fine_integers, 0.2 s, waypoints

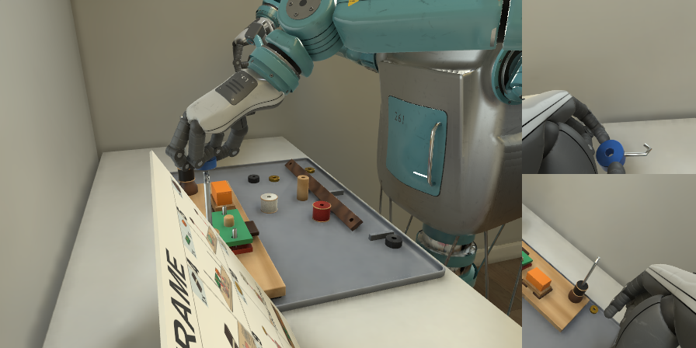R 468 -201 267, -3 20 -98, 99 15 0, 27, tips 15 17 124, 15 76 125, 6 43 74. L 653 231 212, 19 -35 -92, -87 -49 1, 15, tips 17 -26 107, 17 -66 108, 6 -45 65. Base. Camera 708 698 384, -26 -89 -37, -96 28 -1
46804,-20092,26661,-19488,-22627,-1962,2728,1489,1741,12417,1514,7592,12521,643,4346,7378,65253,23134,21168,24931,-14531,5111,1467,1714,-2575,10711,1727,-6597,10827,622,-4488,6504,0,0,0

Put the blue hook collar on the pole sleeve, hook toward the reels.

46859,-20084,26639,-19422,-22641,-2022,2729,1500,1726,12418,1521,7539,12522,644,4368,7365,65202,23191,20096,24654,-14807,5168,0,1648,-2784,10591,1789,-6089,10628,624,-4487,6515,0,21,1
